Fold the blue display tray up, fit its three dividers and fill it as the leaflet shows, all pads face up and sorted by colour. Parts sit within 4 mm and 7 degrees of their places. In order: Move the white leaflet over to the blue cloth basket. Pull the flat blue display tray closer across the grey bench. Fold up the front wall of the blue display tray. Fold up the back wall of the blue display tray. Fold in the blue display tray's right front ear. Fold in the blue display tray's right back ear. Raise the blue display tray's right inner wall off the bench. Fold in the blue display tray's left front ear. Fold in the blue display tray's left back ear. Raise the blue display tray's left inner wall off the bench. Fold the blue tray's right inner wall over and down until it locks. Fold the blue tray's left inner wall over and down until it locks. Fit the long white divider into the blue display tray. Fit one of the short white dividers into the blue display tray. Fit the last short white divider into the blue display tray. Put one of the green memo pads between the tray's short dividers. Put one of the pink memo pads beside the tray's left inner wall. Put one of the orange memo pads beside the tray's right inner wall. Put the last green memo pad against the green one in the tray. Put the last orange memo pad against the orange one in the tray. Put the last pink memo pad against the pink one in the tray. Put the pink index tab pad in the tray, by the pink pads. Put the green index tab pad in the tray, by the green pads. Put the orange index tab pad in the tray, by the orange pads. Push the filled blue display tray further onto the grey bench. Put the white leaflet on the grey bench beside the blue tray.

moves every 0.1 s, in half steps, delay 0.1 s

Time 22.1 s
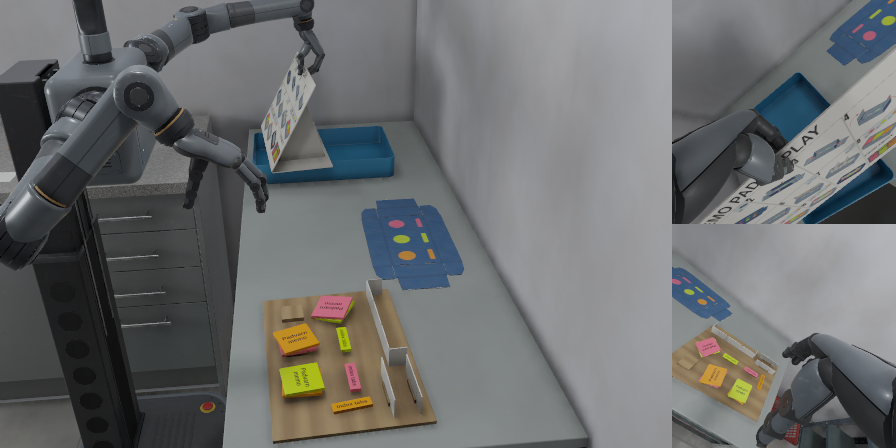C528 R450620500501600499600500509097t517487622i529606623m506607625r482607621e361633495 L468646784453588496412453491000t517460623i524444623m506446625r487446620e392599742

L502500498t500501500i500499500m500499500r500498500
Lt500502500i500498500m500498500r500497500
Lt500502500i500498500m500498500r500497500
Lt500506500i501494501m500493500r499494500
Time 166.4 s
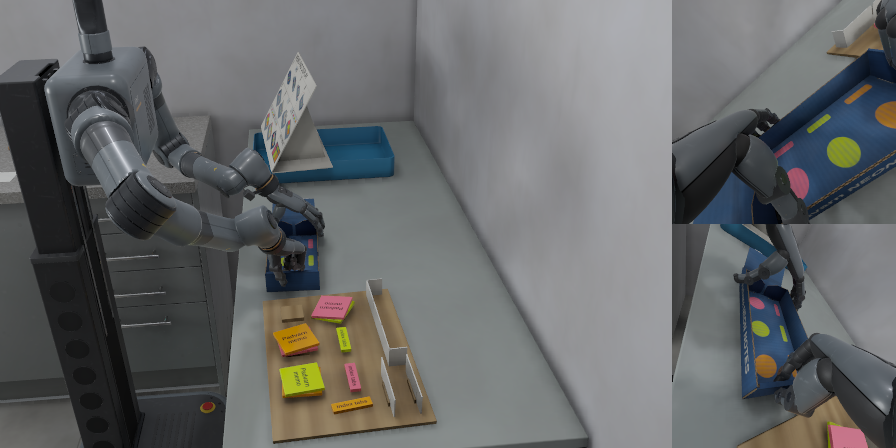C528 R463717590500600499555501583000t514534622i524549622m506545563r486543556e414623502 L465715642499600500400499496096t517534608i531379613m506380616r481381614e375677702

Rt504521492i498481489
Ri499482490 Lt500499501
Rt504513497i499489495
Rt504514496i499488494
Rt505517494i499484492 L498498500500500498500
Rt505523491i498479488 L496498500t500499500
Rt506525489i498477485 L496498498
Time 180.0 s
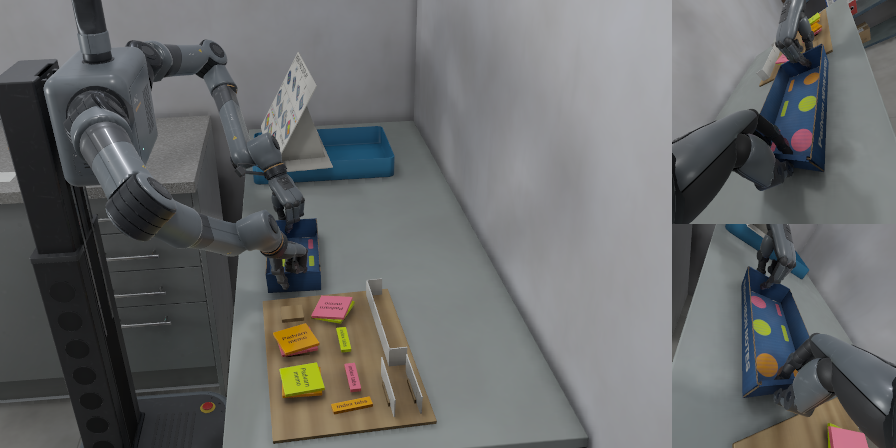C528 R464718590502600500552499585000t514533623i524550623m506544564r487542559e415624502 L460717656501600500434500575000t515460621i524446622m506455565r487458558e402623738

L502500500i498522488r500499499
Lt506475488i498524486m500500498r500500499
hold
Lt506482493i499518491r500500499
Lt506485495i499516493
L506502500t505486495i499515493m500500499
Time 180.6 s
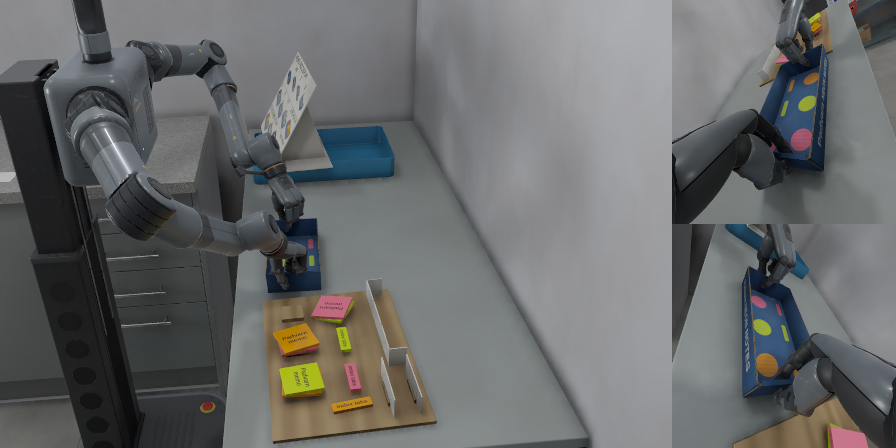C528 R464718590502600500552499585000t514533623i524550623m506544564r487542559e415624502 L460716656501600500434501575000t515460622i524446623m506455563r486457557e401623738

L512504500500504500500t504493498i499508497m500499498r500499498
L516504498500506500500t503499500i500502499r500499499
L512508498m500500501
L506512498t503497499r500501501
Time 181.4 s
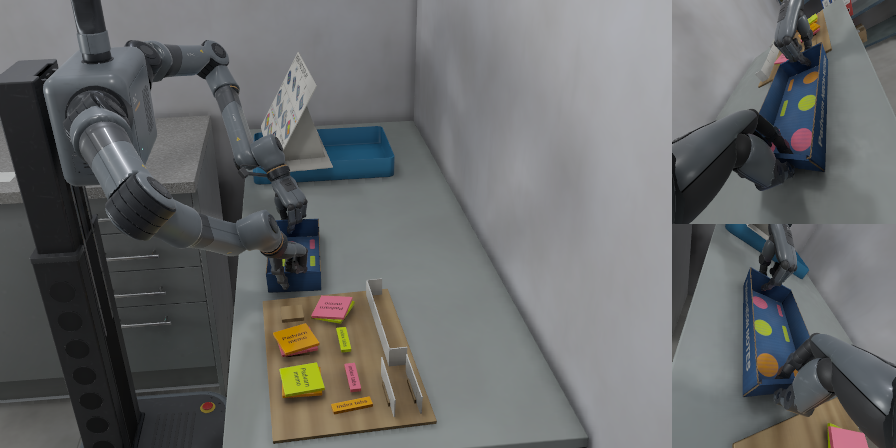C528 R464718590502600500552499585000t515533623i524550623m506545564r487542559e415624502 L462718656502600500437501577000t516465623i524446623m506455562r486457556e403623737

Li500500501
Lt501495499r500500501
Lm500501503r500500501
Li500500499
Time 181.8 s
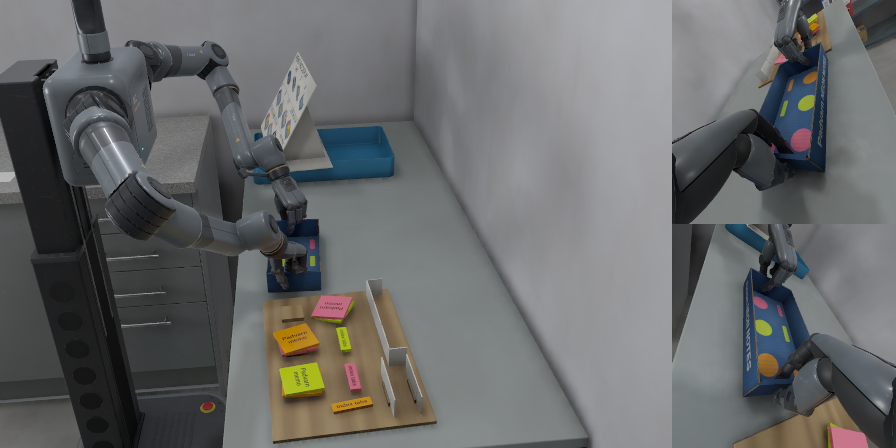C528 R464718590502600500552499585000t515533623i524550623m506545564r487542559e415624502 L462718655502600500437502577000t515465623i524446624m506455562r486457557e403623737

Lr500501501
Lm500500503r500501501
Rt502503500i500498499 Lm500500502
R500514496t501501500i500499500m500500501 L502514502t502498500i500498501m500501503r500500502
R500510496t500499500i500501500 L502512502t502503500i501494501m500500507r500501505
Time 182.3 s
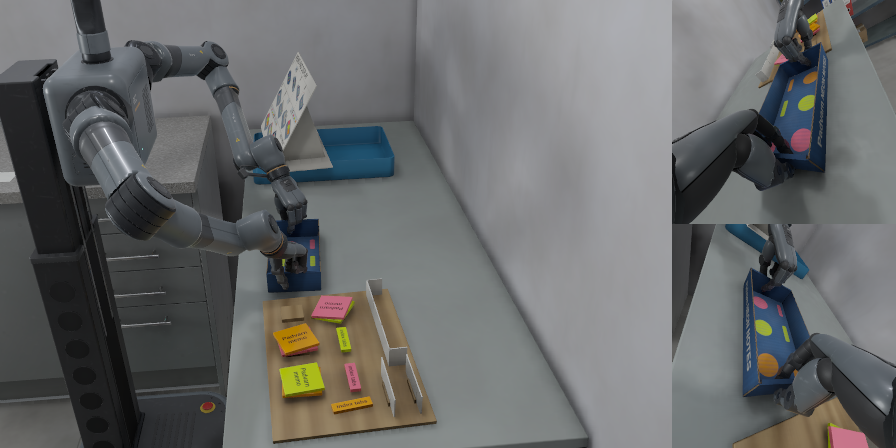C528 R464718590502600500552499585000t514533623i524550623m506545564r487542559e415624502 L462718655502600500437502577000t515465623i524446623m506456563r487458559e403623737

R500508496i500501500 L502508502t502506501i501491502m500500510r500501506
R500504498t500498500i500502500 L502506502t501507500i501492501m500500510r500500506
R500498498t500497500i500502500 L500500502m500499508r500501504
R500490498t501494500i501507500r500500501 L500490502t500502500m500499507
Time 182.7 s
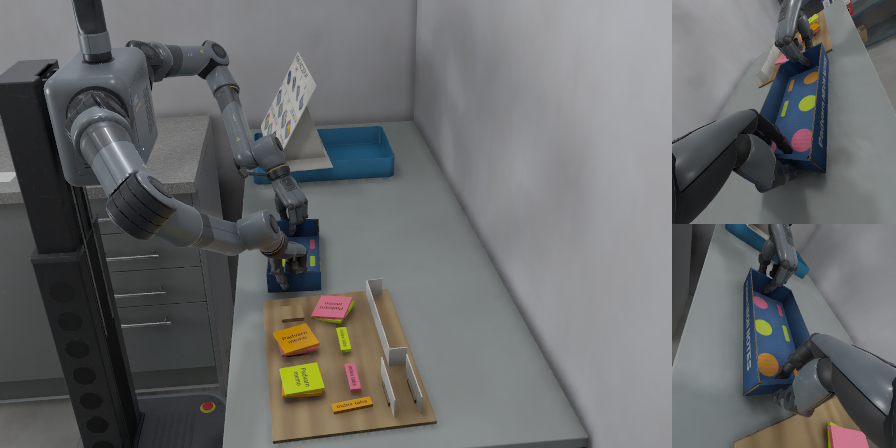C528 R464718589501600500553500585001t514532623i524553624m506545565r487542559e415623502 L462717655502600500436501577007t517471624i525437625m506457570r487459565e403622737

R502468500t501496500i501512500m500499505r500499504 L500466500m500499506
R502448502t502499500i501510501m500499507r500499505 L500436498m500499502
R498440502m500499507r500499505 L498422504m500500499
R498438500m500500505r500499504 L498420512500502500500
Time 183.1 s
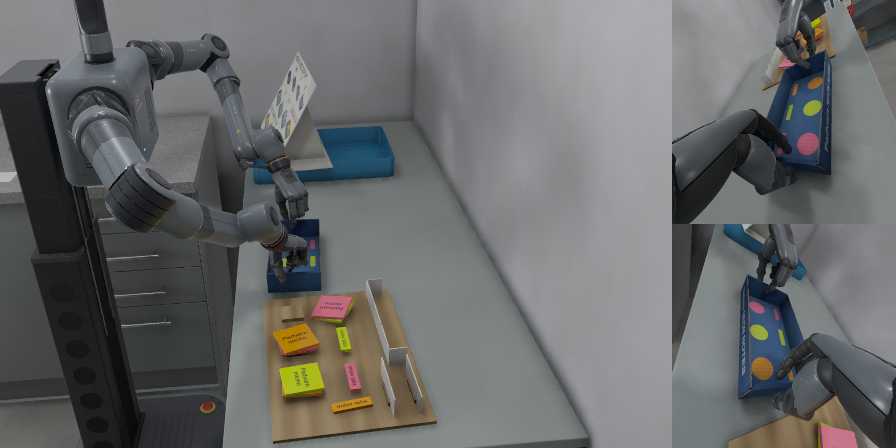C528 R464710589501600500553500585010t516528623i525564624m506543570r487541563e414616500 L462707656501600500436501577010t517472624i525436625m506456577r487460567e402613739

R500438500 L503426534498508498500e480412509
R502444500 L506438558496512498500e474400505
R500464502m500500501 L508456562496512498500e476416499
R500488502 L506472552496512500500e484436494
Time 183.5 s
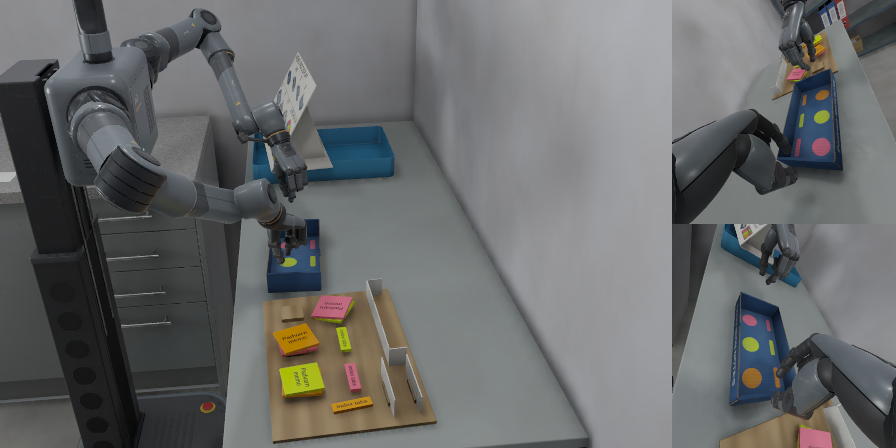C528 R464697589501600500553500585010t516528623i525564625m506544574r487540566e413608499 L463692665503600498441504581009t517472624i525435625m506456575r487460567e397594740

R500500500 L505478548498510500500
L505478548498508498500
L506476556498510498500e464498511
L504472566496514498500e453510517
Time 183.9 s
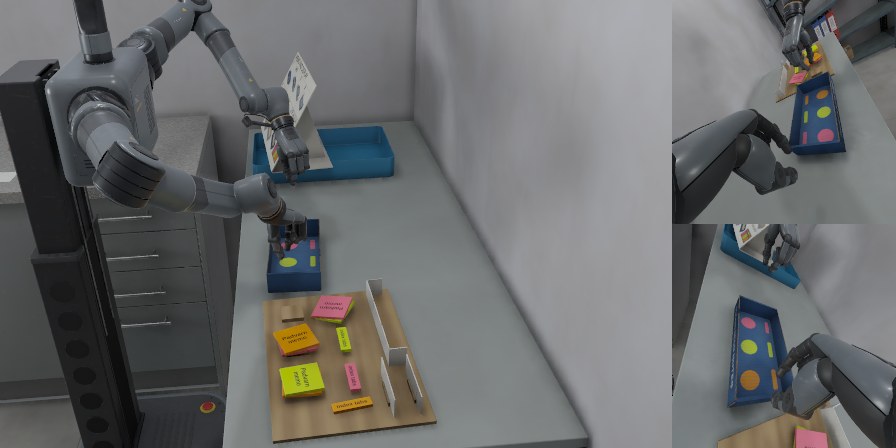C528 R465697589501600500553500585010t516528623i525564625m506543575r487540566e413607499 L464687675504600495447507585009t517472624i525435625m506456575r487460567e391588741

L504474560496514498500
L503486532
hold
hold
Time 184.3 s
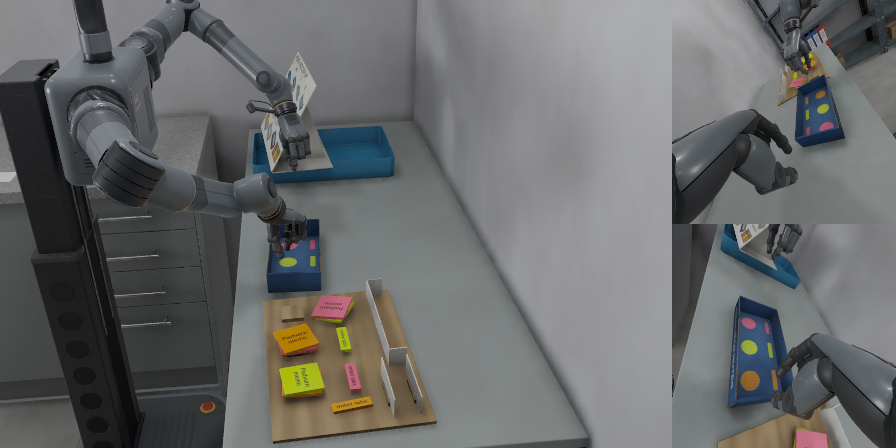C528 R464697590501600499553500585010t516528623i525564625m506543575r487540566e413607499 L465682685506600492454509588009t517472624i525435625m506456575r487460567e386589742

hold
hold
hold
R498498502 L496500504
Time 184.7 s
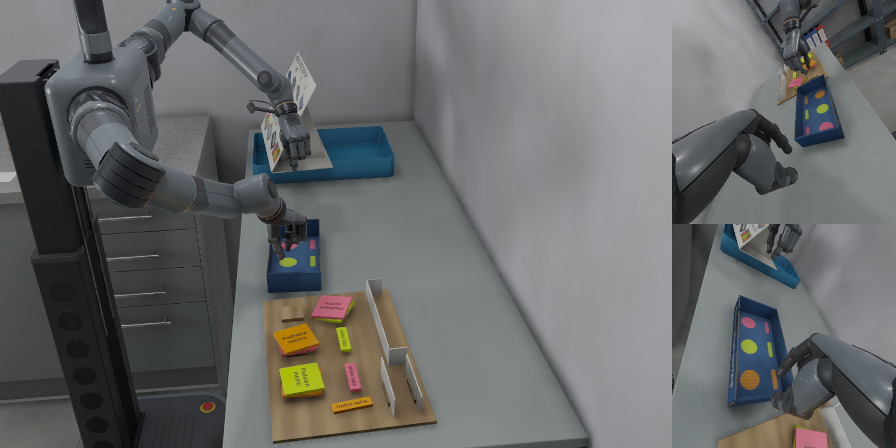C528 R464697589501600500553500585010t516528623i525564625m506543575r487540566e413608499 L465683685505600493453509588009t517472624i525435625m506456575r487460567e386589742

hold
hold
hold
Rt500498501i500504501m500500502
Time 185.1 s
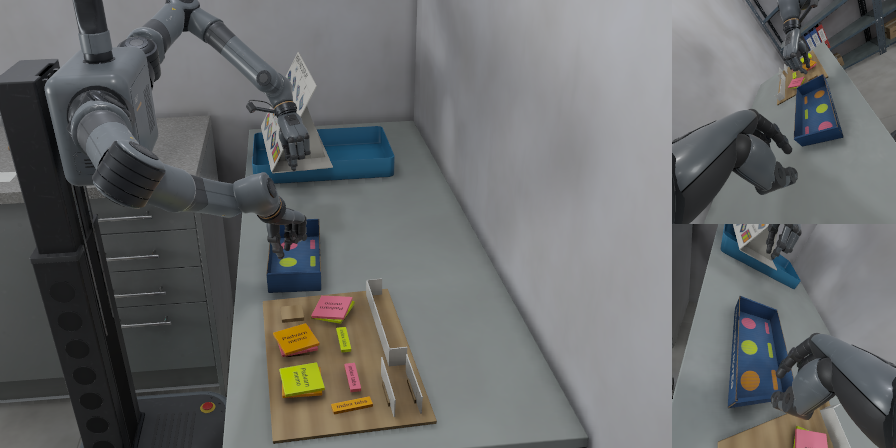C528 R464697589501600500553500585010t516528623i525564625m506543575r487540566e413607499 L464682685505600493453509588009t517472624i525435625m506456575r487460567e386589742

Rt500488503i501515503m500503516
Rt500473502i502526502m500517537
Rt501466499i503534498m500548545
Rt501471496m500558532
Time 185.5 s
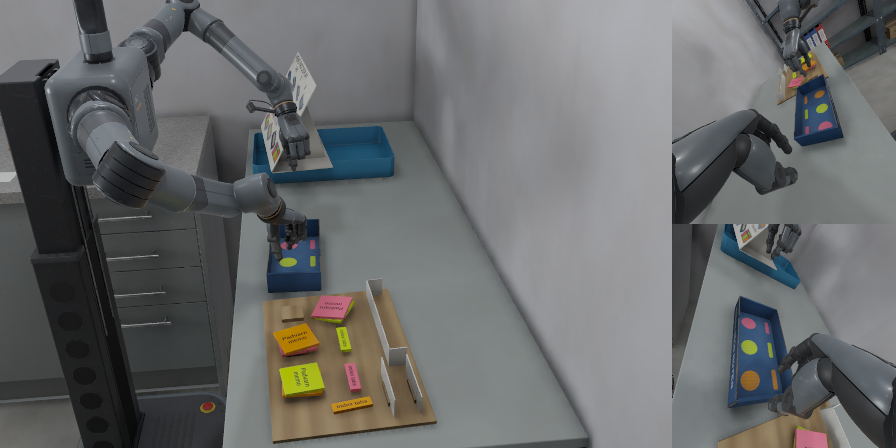C528 R464697589501600500553500585042t516510626i527585628m506551603r487540566e413607499 L464683685505600493453509588009t517472624i525435625m506456575r487460567e386589742

Ri502516496m500541512
Rm500522501
Rm500509499
Ri500501500
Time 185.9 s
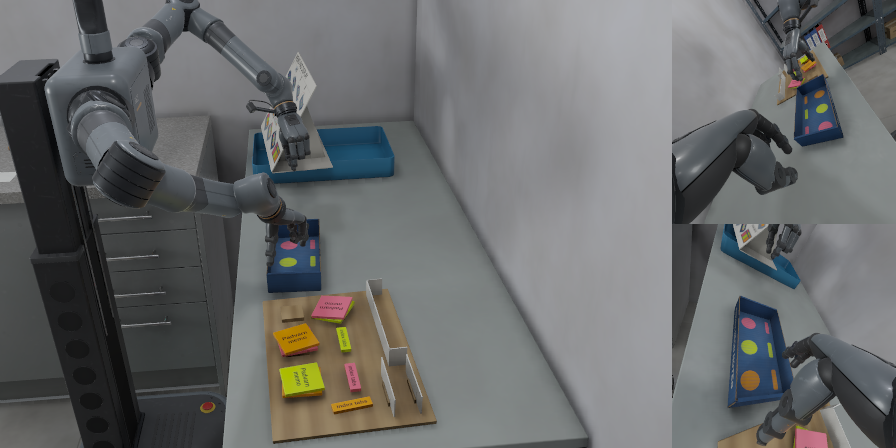C528 R464697589501600500553500585097t517488622i529606623m506604625r487540566e413607499 L465683685505600493453509588009t517472624i525435625m506456575r487460567e386589742

Rt500507502i500495502m500498500
R512502490500506500500t500513501i499487501m500491500
R527504477502514500500t500514501i499489501m500487500
R551508458502524498500t500512500i499490500m500488500
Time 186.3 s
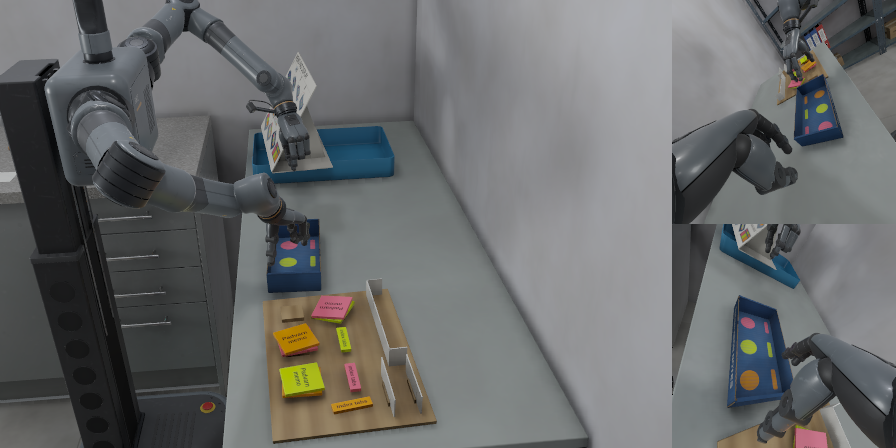C528 R466697588501600500555500583086t517497624i528597625m506600624r487540566e412608499 L464683685505600493453509588009t517472624i525435625m506456575r487460567e386589742

R572512442504534496500t500511500i499490500m500488500
R584512431504540494500t500513500i499488500m500488500
R584512429504542494500t500512500i499490500m500488500
R584510431504542494500t500511500i499489500m500488500
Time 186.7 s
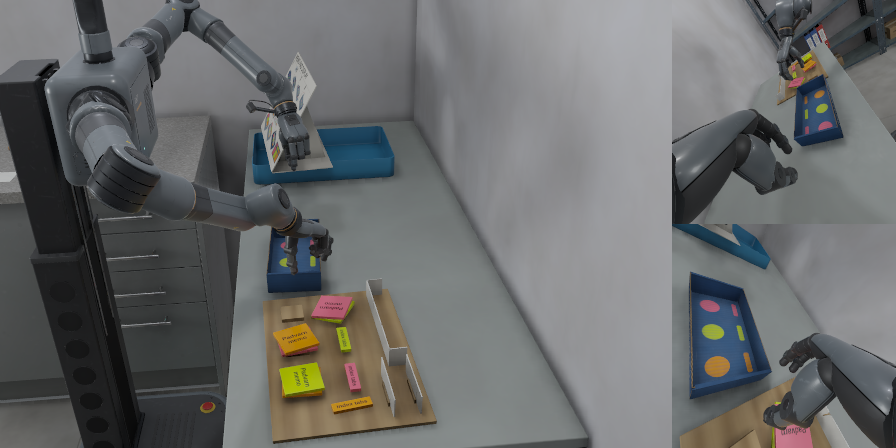C528 R482699575504600502575496566057t517512624i527584625m506585624r487540566e410611498 L465683685505600493453509588009t517472624i525435625m506456575r487460567e386589742

R586506431502542494500t500509500i499488500m500488500e506518504
R586504431502540494500t500509500i499488500m500489500
R584506435502538494500t500500499i500498500m500499500
R576516438502538494500t500498500i500498500m500499500 L500500500
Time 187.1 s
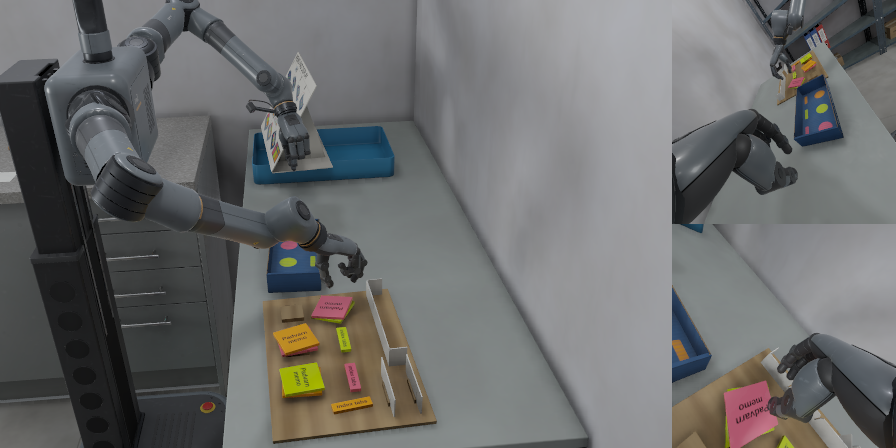C528 R501701560508600502591492540032t517523624i526570625m506571625r487540566e412615499 L464683685505600493453509588009t517472624i525435625m506456575r487460567e386589742

R568522444500534494500t500503500i500498500m500497500
R551522458500526494500t500503500i500496499m500497500
R533516473500516496500t500501500i500498500m500499500
R518510487500508498500t499500500i500499500m500499500
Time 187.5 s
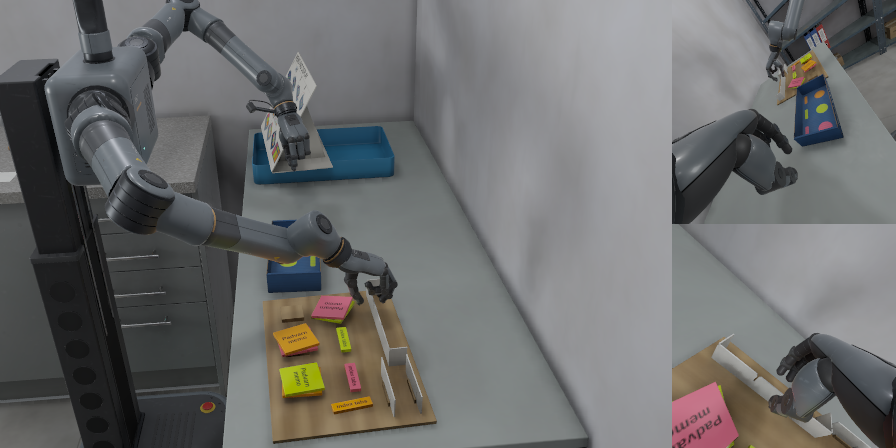C528 R514705549511599501598489518029t517524623i525568625m506569625r487540566e415623502 L465682685505600493453509588009t517472624i525435625m506456575r487460567e386589742

R506502496t500504499i500498499m500498499r500500499
Rt499500500i500499500m500499500r500500501
Rt500503500i500498500m500498500r500500499
Rt500503500i500499500r500500497
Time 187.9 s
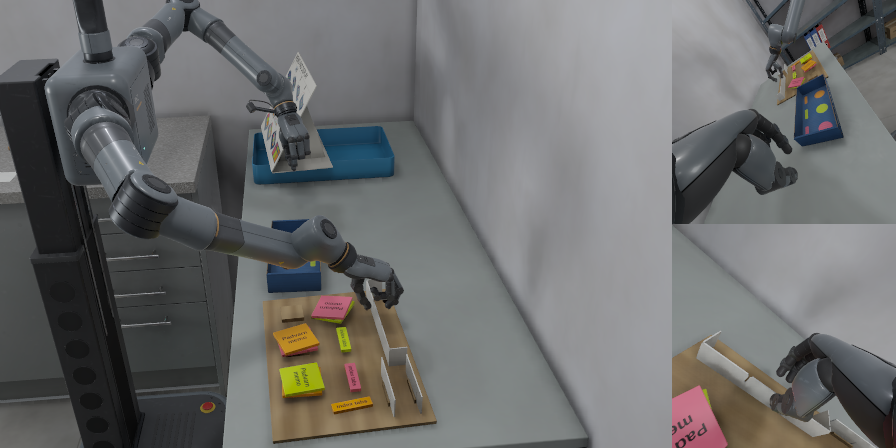C528 R516706548512599501598488516027t517525623i525567624m506568624r487540567e415623502 L464682685505600493453509588009t517472624i525435625m506456575r487460567e386589742

R500514502t500501500i500501500m500500501r500501500
R500530502500502500500m500501500r500500501
R498534500r500500502
R500528500
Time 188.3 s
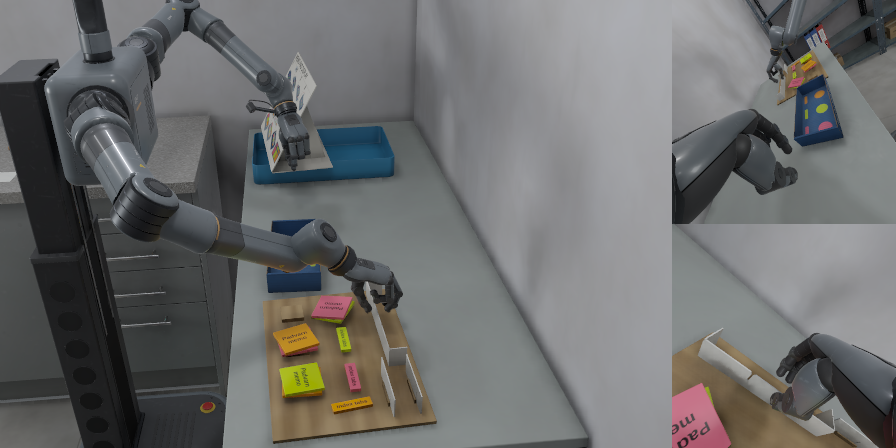C528 R516710548512599501598488515025t517526623i525567625m506568625r487540566e415627503 L465682685505600493453509588009t517472624i525435625m506456575r487460567e386589742

R500526500
R498524500
R498514500
R500504500
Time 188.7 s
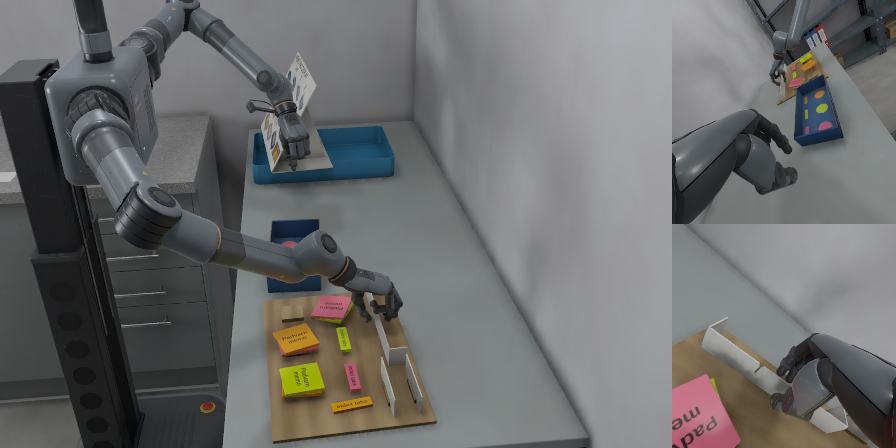C528 R515716548512599501598488515026t517526623i525568625m506568624r487540566e415631504 L465682685505600493453509588009t517472624i525435625m506456575r487460567e386589742

R500500500
hold
Rt500501500i500499500m500499500
Rt500504500i500495500m500495500
hold
Rt500504500i500495500m500495500
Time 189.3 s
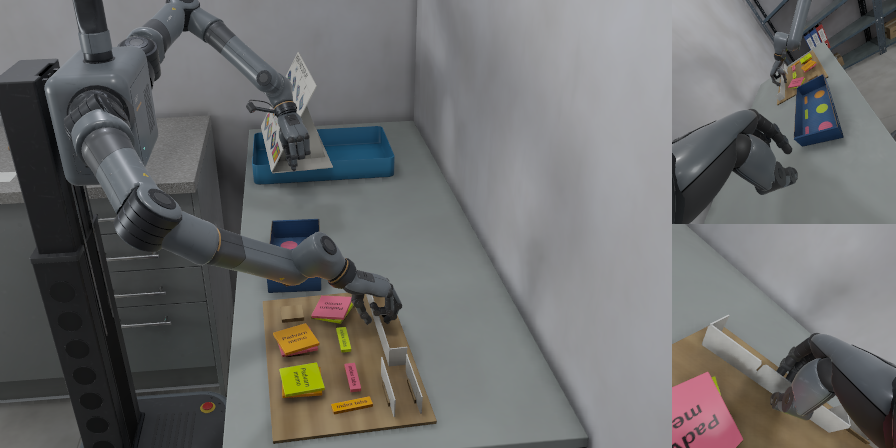C528 R515716548512599501598488515019t517529623i525564625m506564624r487540566e415631504 L465682685505600493453509588009t517472624i525435625m506456575r487460567e386589742

Rt500503500i500495500m500495500
Rt500503500i500495500m500495500
Rt500503500i500495500m500495500
Rt500504500i500495500m500495500
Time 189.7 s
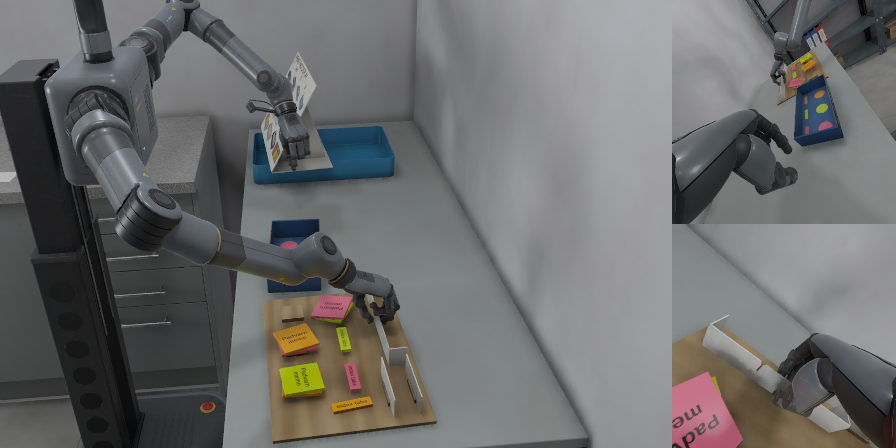C528 R515716548512599501598488515010t517532623i525558625m506558625r487540566e415631504 L465682685505600493453509588009t517472624i525435625m506456575r487460567e386589742

Rt500504500i500495500m500495500
Rt500504500i499495500m500495500
Rt500504500i500496500m500496500
Rt500504500
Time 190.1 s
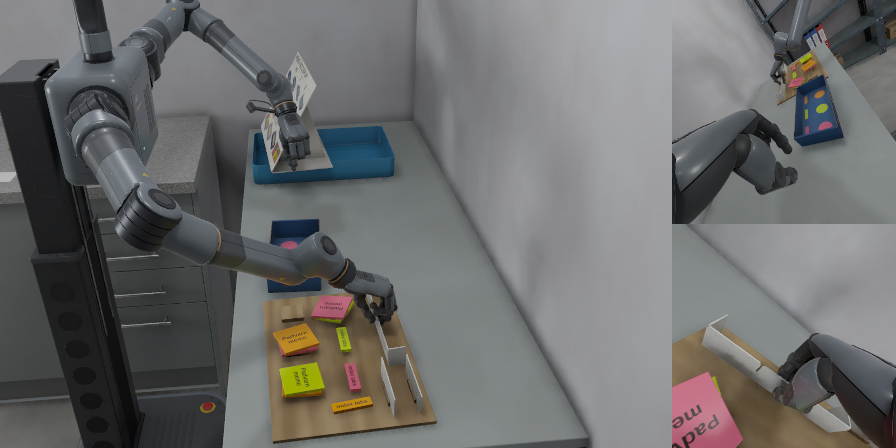C528 R515716548512599501598488515000t517536624i524553625m506553625r487540566e415631504 L465682685505600493453509588009t517472624i525435625m506456575r487460567e386589742

Rt500502499i500498499m500499499
Rt501508497i500495498m500496497r500500498
Rt502513495i499493497m500493496r500500497
Rt502515495i499492497
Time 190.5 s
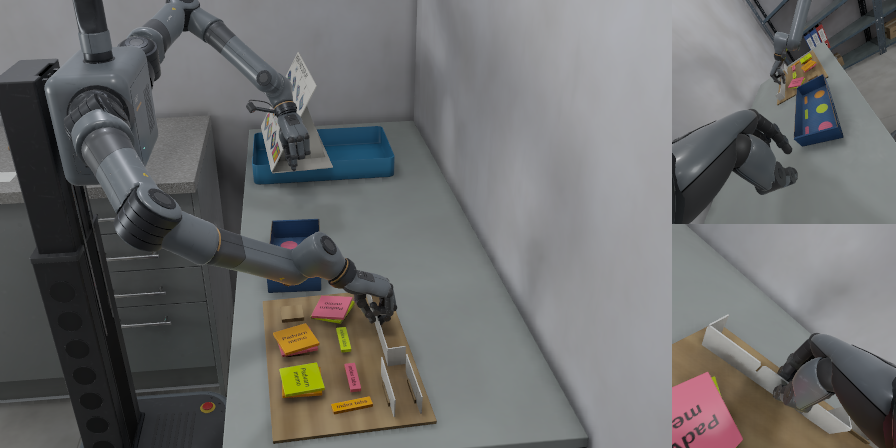C528 R515716548512599501598488515000t517538623i524552625m506552624r487540565e415631504 L465682685505600493453509588009t517472624i525435625m506456575r487460567e386589742

R500500500r500500497
Rm500494497r500500497
hold
Rr500500497
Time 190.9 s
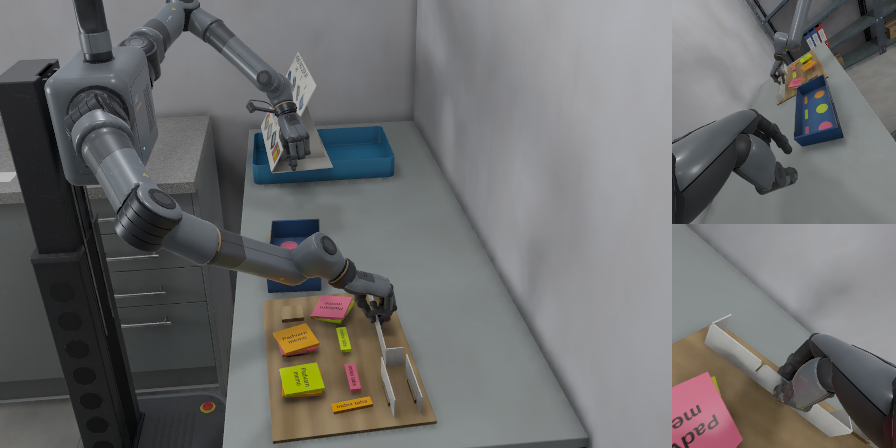C528 R516716548512599501598488515000t517538623i524552625m506552624r487540561e415631504 L465682685505600493453509588009t517472624i525435625m506456575r487460567e386589742

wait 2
Rr500501498
hold
R502500498
Ri499491496r500501499
R500500500
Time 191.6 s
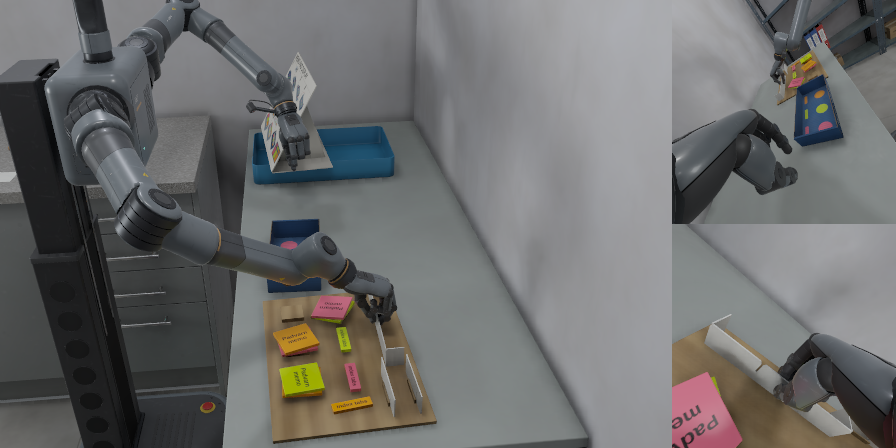C528 R516716548512599501598488515000t517538623i524552625m506552624r487541558e416631505 L464682685505600493453509588009t517472624i525435625m506456575r487460567e386589742

hold
hold
R500482500
R500464500
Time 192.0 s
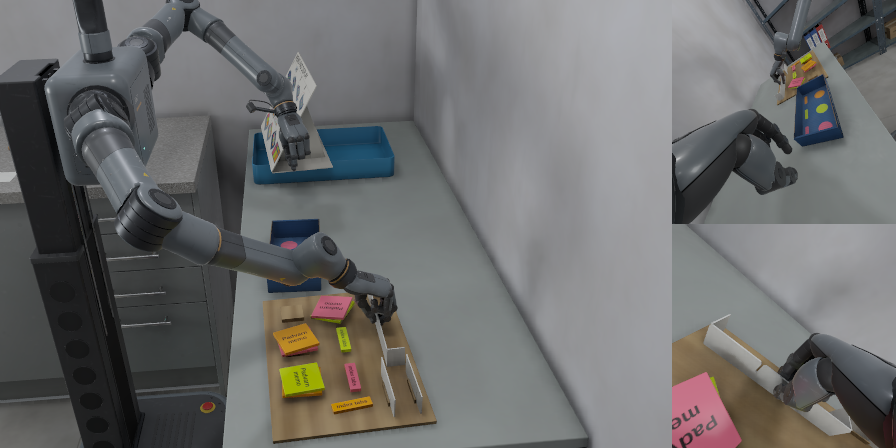C528 R516716548512599501598488515000t517538623i524552624m506552624r487542557e415630504 L465682685505600493453509588009t517472624i525435625m506456575r487460567e386589742

R496446506e502460488
R490436516e500450486
R475446543500502500500
R458462571502502498500
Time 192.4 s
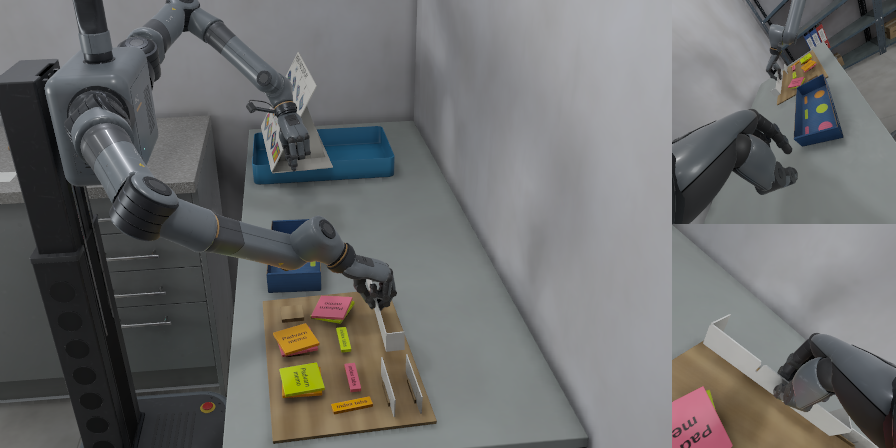C528 R514703551512599501598488515000t517538623i524552624m506552624r487542557e415622501 L465683685505600493453509588009t517472624i525435625m506456575r487460567e386589742

R447478588502502498500
R445490594502504498500
R445498596504504498500
R445500596504502498500e513536518
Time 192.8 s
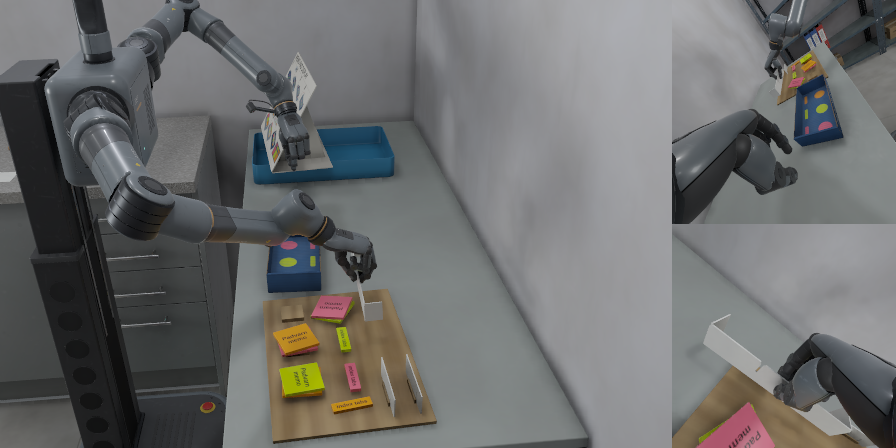C528 R503699570514599502598485512000t517538623i524552624m506552624r487542557e414627502 L464682685505600493453509588009t517472624i525435625m506456575r487460567e385589742

R445500596502502498500e517540524
R443500596502502496500e519546529
R443502596502504496500e521550537
R445502594502504498500e523552543
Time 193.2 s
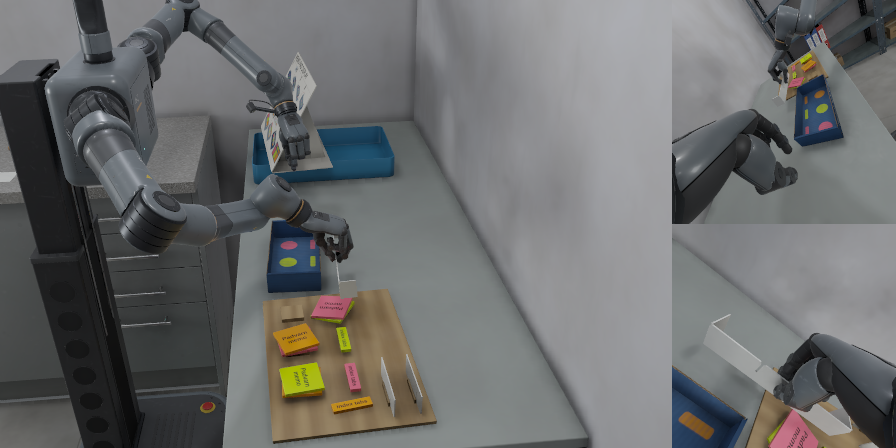C528 R491699591517598504598482510000t517538623i524552624m506552624r487542557e418637509 L465682685505600493453509588009t517472624i525435625m506456575r487460567e386589742

R445500592504502498500e522554549
R447500590504502498500e520552553
R451500584502502498500e520548559
R454500577502502498500e518544559
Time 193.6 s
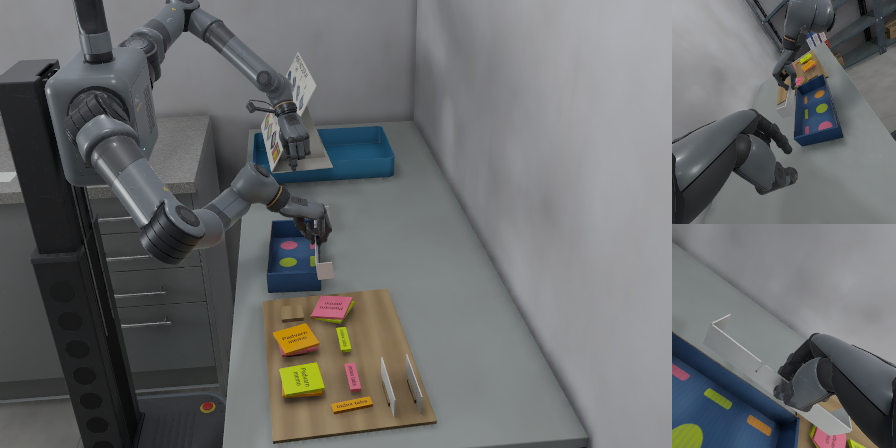C528 R479699611519598506598480507000t517538623i524552624m506552624r487542557e423648521 L465682685505600493453509588009t517472624i525435625m506456575r487460567e386589742

R462500563502502498500e514536552
R471498547e511524542
R485500524
hold
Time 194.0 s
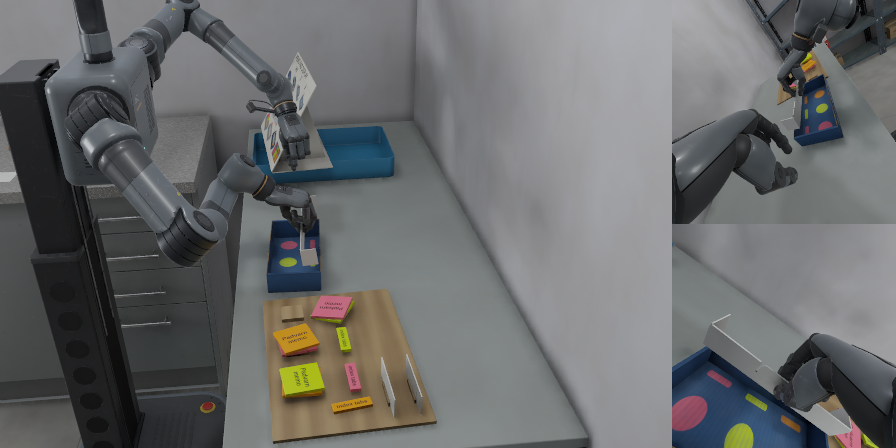C528 R471699624520598507598479505000t517538623i524552624m506552624r487542557e425654529 L464683685505600493453509588009t517472624i525435625m506456575r487460567e386589742

R500500500
hold
R500500500
R500504500500500506500
